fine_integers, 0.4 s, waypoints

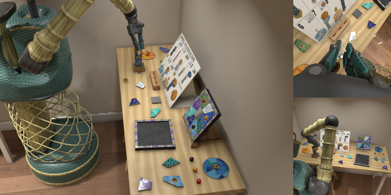R 628 62 980, 24 -43 -87, -88 -47 -1, 17. Camera 607 -1490 1808, 3 78 -62, 100 -4 0
62849,6208,97960,24094,-14508,6414,1678

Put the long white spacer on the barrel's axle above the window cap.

62838,6227,96070,24140,-14517,6395,32
